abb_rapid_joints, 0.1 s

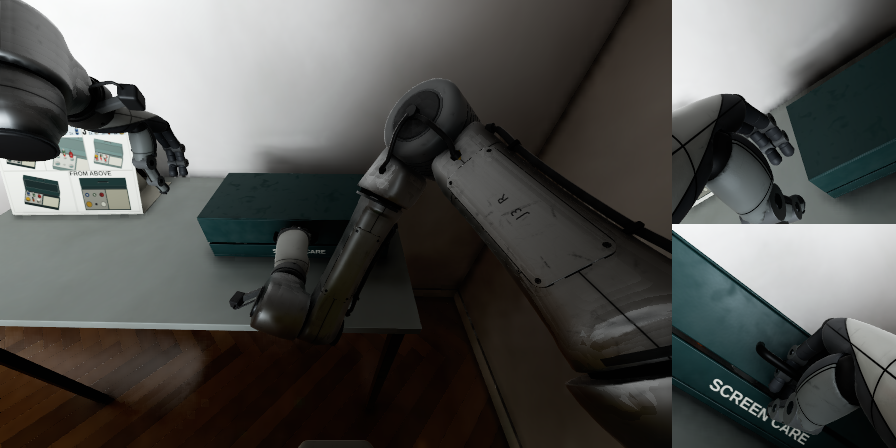R joints 106 9 -121 122 29 -107 153, 548 102 69, 62 -2 -79, 79 -2 62, 6, tips 17 40 135, 26 63 135, 7 61 135, -11 43 71. L joints 133 94 -119 139 77 -64 78, 533 307 282, 0 0 -100, -100 -9 0, 42, tips 14 -21 134, 26 -80 135, 7 -79 135, -11 -44 71. Torso joints 667. Base. Head 0 42. Camera 138 3 522, 74 0 -67, 0 -100 0
T_ROB_R: MoveAbsJ [106.0,9.5,-121.2,122.2,29.1,-106.5,153.5], vmax, fine, tool0;
T_ROB_R: g_MoveTo 6.1;
T_ROB_R: Set_thumb [16.7,39.6,134.7];
T_ROB_R: Set_index [25.7,63.1,135.5];
T_ROB_R: Set_middle [6.8,60.6,135.3];
T_ROB_R: Set_ring [-10.7,43.5,71.4];
T_ROB_L: MoveAbsJ [132.8,93.8,-118.8,139.3,77.2,-64.2,77.5], vmax, fine, tool0;
T_ROB_L: g_MoveTo 42.0;
T_ROB_L: Set_thumb [13.8,-21.4,133.8];
T_ROB_L: Set_index [25.6,-79.7,135.2];
T_ROB_L: Set_middle [6.9,-79.4,135.0];
T_ROB_L: Set_ring [-10.8,-43.7,71.3];
Set_torso [667.2];
Set_base [0.0,0.0,0.0];
Set_head [0.0,42.0];

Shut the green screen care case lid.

T_ROB_R: MoveAbsJ [104.6,9.1,-121.4,121.6,28.2,-107.1,153.1], vmax, fine, tool0;
T_ROB_R: g_MoveTo 4.3;
T_ROB_R: Set_thumb [16.8,39.9,134.9];
T_ROB_R: Set_index [24.6,57.7,134.2];
T_ROB_R: Set_middle [6.7,62.1,135.1];
T_ROB_R: Set_ring [-10.6,43.5,71.7];
T_ROB_L: MoveAbsJ [132.9,93.9,-118.8,139.2,77.4,-64.2,77.4], vmax, fine, tool0;
T_ROB_L: g_MoveTo 42.5;
T_ROB_L: Set_thumb [14.1,-21.4,133.8];
T_ROB_L: Set_index [25.5,-80.7,134.8];
T_ROB_L: Set_ring [-10.8,-43.7,71.4];
Set_base [0.0,0.1,0.0];
Set_head [0.0,41.8];
